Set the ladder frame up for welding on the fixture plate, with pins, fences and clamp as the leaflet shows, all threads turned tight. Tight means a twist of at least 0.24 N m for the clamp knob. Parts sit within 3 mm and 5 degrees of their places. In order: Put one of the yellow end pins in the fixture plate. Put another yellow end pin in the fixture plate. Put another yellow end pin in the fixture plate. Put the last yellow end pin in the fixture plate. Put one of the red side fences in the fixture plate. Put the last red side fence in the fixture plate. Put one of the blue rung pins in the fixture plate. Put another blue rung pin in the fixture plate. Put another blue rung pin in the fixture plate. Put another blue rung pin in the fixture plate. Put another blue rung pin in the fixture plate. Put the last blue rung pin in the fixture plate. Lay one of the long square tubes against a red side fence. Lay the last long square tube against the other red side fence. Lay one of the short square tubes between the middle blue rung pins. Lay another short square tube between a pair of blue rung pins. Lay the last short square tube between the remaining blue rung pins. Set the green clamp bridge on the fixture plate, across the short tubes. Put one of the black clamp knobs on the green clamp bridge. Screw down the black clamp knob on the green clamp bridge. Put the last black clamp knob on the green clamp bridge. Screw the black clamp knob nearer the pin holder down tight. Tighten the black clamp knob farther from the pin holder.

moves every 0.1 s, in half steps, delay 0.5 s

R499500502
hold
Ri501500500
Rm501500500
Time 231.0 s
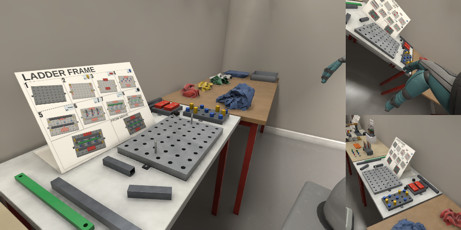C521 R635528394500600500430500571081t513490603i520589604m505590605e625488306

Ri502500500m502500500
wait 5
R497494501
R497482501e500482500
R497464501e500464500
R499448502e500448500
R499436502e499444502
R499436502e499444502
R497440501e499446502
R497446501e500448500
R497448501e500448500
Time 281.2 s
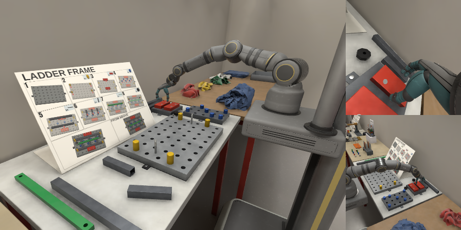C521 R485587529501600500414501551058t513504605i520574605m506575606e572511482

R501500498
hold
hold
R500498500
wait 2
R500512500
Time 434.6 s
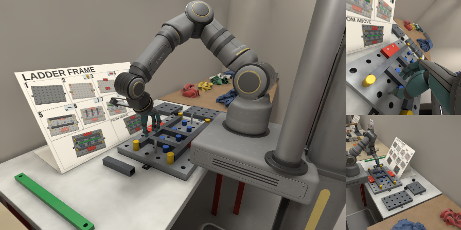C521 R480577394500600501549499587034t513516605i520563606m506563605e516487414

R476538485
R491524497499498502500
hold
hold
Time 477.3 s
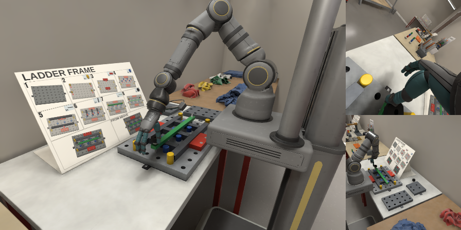C521 R482582380500600500447500415065t520499604i520577605m505577605e538479436

R553500489t501488499
R543500465t506490500
R519500449t509496501
R493500444t511501501
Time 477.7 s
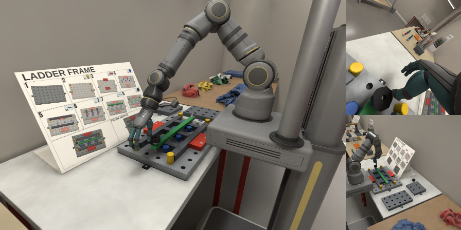C521 R477582387500600500447500415051t513513605i520577605m505577605e538479438

R464500459t507506501
R445500482t502508501
R446500514t498508501
R457500542t496506500
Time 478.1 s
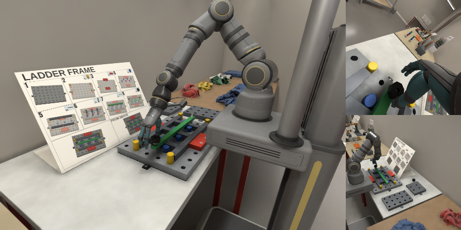C521 R485582388499600500448500415067t504497603i520577605m505577605e541478441

R485500558t494503500
R512502560t492497500
R539502544t491491500
R554502520t495486499
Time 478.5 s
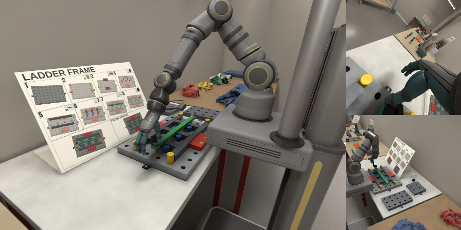C521 R482582380500600500448500415067t521497604i520577605m505577605e538479436

R555500490t500487499
R543500465t505490499
R518500451t508496500
R492500446t510500501
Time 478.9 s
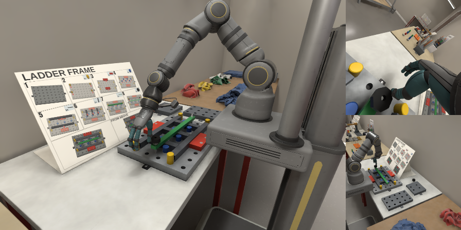C521 R477582387500600500447500415050t514514604i520577605m505577605e537480438

R464500459t508506501
R445500482t502508501
R446500514t498508501
R457500542t495506501e492508504
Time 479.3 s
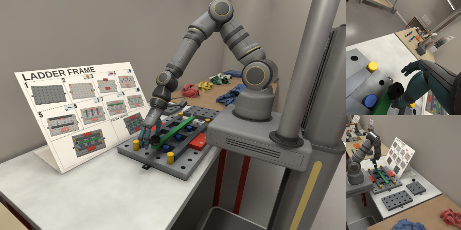C521 R485582388500600500448500415067t504497603i520577605m505577605e541478441

R485500558t494502501
R512502560t492497500
R539502544t491492499
R554502526t497497499i500498500m500497500
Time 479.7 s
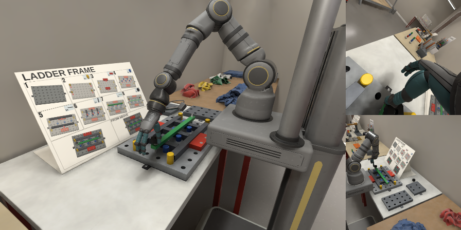C521 R482582380500600500447500415067t521497604i520577605m505577605e537479436

R554500522t503499500i500496500m500495500
R544500525i500496500m500495500
R528500523t508500501i500496500m500495500
Ri500495500m500495500
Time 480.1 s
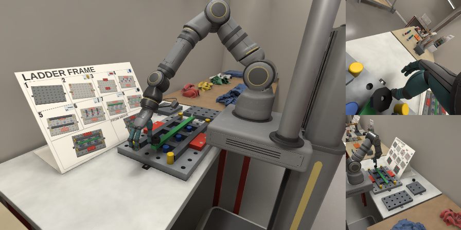C521 R477582387500600500447500415051t514513605i520577605m505577605e537479437

hold
Rt501503500i500499500m500499500
Rt501511499i500497500m500497499
Rt500502500i500499500m500499500
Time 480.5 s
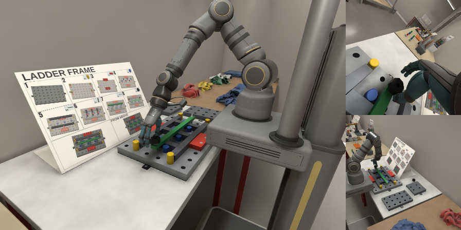C521 R485583392500600500448500415053t508508604i520574605m505573605e542478443

Rt500507499i500495499m500495499
Rt500496500i500499500m500501500
R501500504
hold
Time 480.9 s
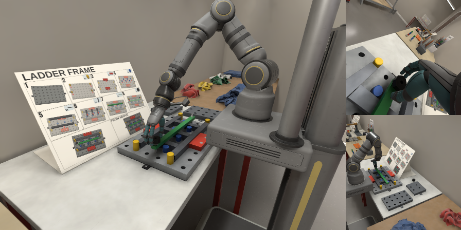C521 R487583393500600500448500415048t512508604i520570605m505569605e543478444

Ri500501500
hold
hold
R500486500
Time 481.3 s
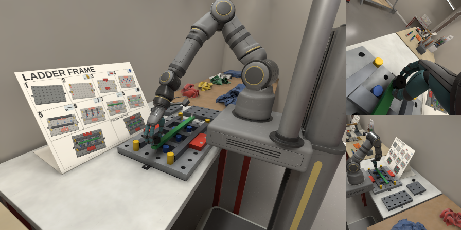C521 R487583393500600500448500415040t513514604i520567605m505566605e543478444

R501472504
R503456522500504500500
R507450545500508500500
R510466583500514500500
R515490612500518500500
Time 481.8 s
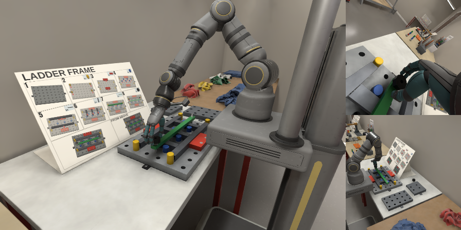C521 R487583394500600500448500415044t513511604i520568605m505568605e544478444

R517510634498520499500e540498536
R520518639499522497500e536504536
R519518641501522498500
R517518640501522498500
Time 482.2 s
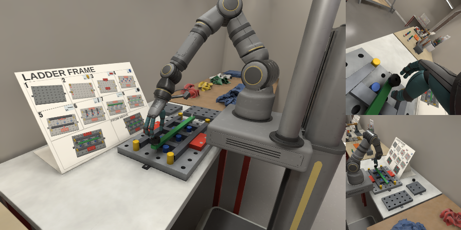C521 R487576398499600500445500416045t513511604i520568605m505568605e549474442

R517518640500522500500
R518518638500522500500
R513518639502522501500
R509518639502524501500
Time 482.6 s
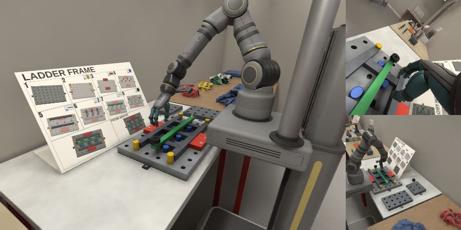C521 R490577420500600499436499424045t513511604i520568605m505568605e557472448

R502518641502526501500
R495518641501528498500
R485518639501526498500
R474518635500524500500
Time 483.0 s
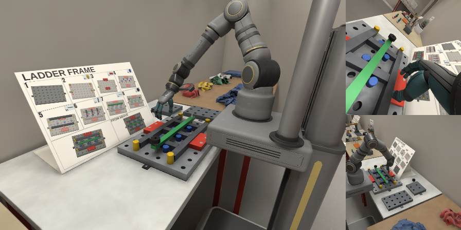C521 R493580444500600499426499433045t513511604i520568605m505568605e562475455

R455518628502522501500
R437516620502520501500
R415514605502520501500
R399514591502522501500
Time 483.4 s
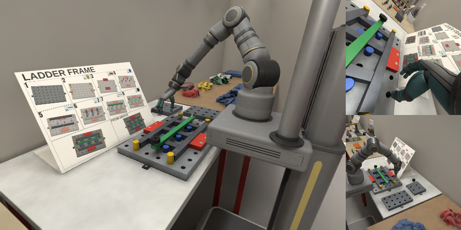C521 R493583468500600499417500445045t513511604i520568605m505568605e564480462

R397520577502522501500
R406526564502520501500
R436532542502514501500
R462532522
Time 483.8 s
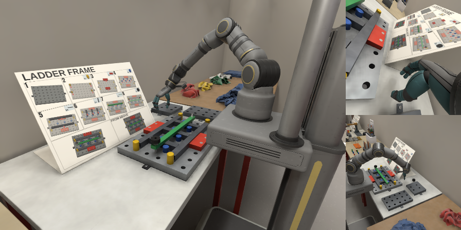C521 R485586490500600499410500456045t513511604i520568605m505568605e559489468

R485522507501504503500
hold
hold
hold
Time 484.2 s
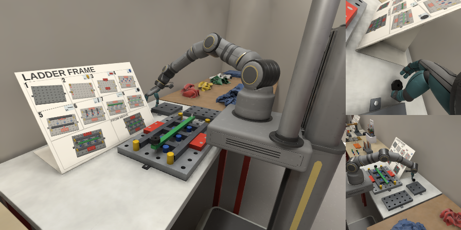C521 R469590504501600499406501467045t513511604i520568605m505568605e546504471

hold
hold
hold
R501498498
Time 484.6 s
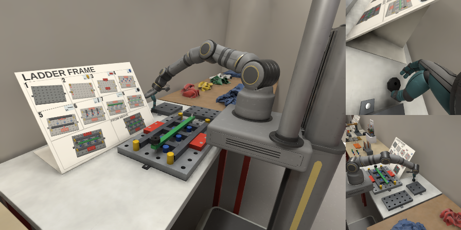C521 R466594506500600500405500469045t513511604i520568605m505568605e543511471

hold
hold
R500500500
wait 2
R500510500
R500522500
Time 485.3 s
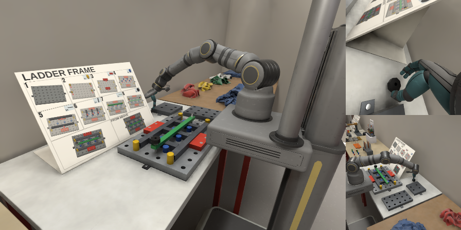C521 R466594505500600500405500469045t513511604i520568605m505568605e543511471

R500532500
R500530500
R501522498
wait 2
Rt500503500i500497500m500498500
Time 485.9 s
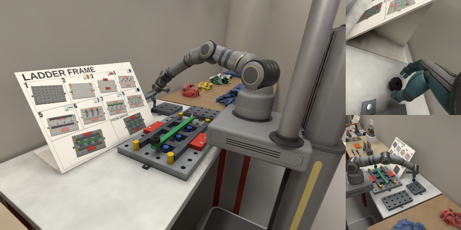C521 R466596505500600500405500469045t513511604i520568605m505568605e543512471

Rt500505500i500495500m500496500
Rm500496500
Rt500505500i500495500m500496500
Ri500495500m500496500
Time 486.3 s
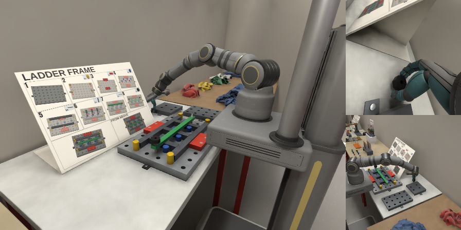C521 R466600505500600500405500469045t513511604i520568605m505568605e542515472

Rt500503500i500495500m500496500
Rt500503500i500495500m500496500
Rt500499500i500501500m500496500
Ri500501500m500496500
Rt500504500i500497500m500499500
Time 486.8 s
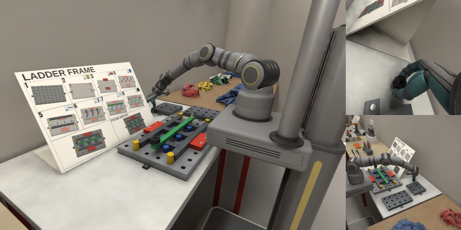C521 R466600505500600500405500469034t513516604i520562605m505564605e542515472

Rt501513498i499493499m500497499
Rt501520496i499489498m500494498
R500498500t501520495i499490497m500493497
R500488500t501520495i499488497m500491497
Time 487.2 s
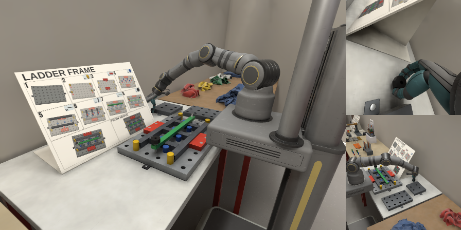C521 R466599505500600500405500469031t513516604i520560606m505560605e542515472

R502476501500498500500
R510460502500494500500
R518452502500488500500t502520495
R531454503500478500500
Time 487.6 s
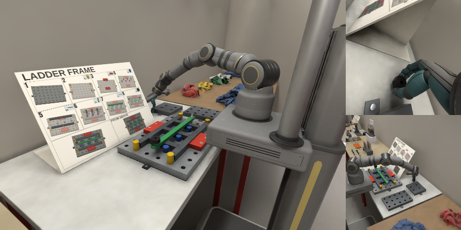C521 R466599505500600500405500469028t513518604i520559606m505559605e542515472

R542460502500468500500
R556464505501460498500
R564464504501456498500
R570462506500454500500
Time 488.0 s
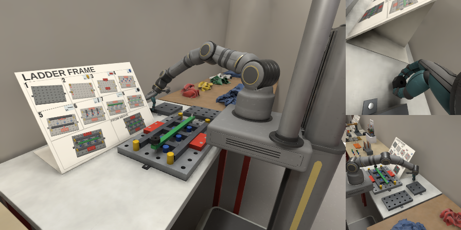C521 R467595505500600500405500468028t512518604i520558605m505559605e543513471

R571462505498454499500
R573462505498454499500
R573462505499454497500
R573462505500454500500
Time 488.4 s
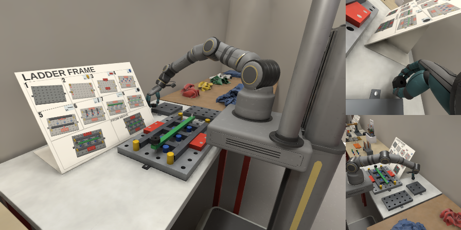C521 R474588506500600501413500451028t512518604i520558605m506559605e547509473

R573462505498454499500t503520494
R573462505498454499500
R573462505499454497500
R566464505501458498500
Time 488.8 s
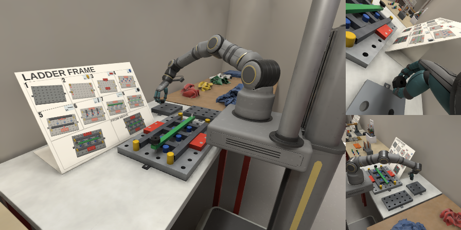C521 R486582507499600500430500429028t512518604i520558605m506559605e551506474

R560468505501462498500
R544476503501470498500
R530484500498480499500
R515492501
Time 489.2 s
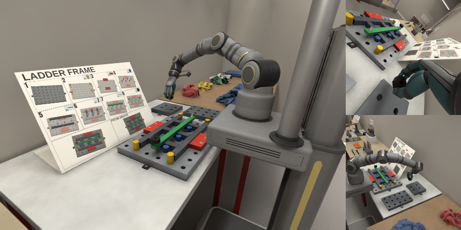C521 R499575508499600500452500412028t513518604i520558606m506559605e555503475

hold
hold
R500500500501500498500
hold
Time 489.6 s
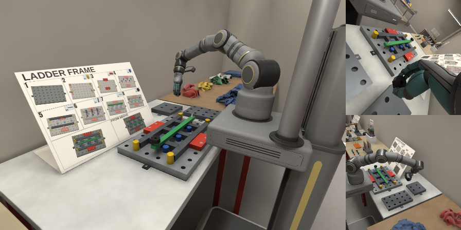C521 R508570508500600500471500404028t513518604i520558606m506559605e558500475

hold
B494505500
B484514500
B473524500
B464532500
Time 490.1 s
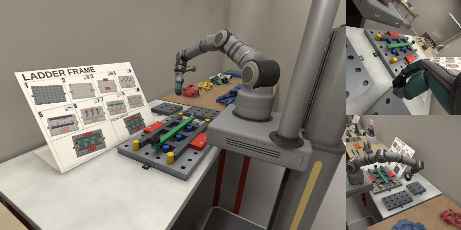C521 R510570508500600500474500403028t513518604i520558606m506559605e558500475

B457538500
B453542500
B452542500
B454540500
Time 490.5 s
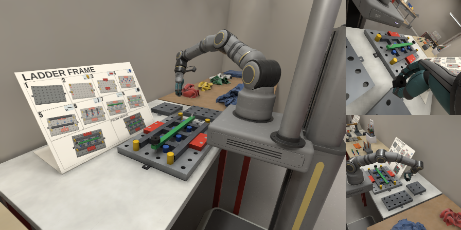C521 R510570506500600499474500403028t513518604i520558606m506559605e559500472

B460535500
B469528500
B480518500
B491508500
